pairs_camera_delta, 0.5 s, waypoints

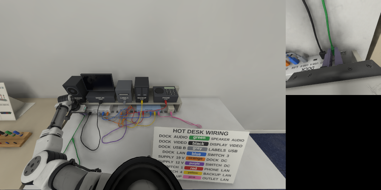R -472 156 773, 0 55 83, -100 0 0, 9. Base. Head 0 43. Camera 670, 0 -73 -68

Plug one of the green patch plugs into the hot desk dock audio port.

position x=+0 y=-10 z=+11 rotation rx=+0.2 ry=+0.0 rz=+0.0 grip=-9 | base forward=+0 left=+0 turn_left=+0.0
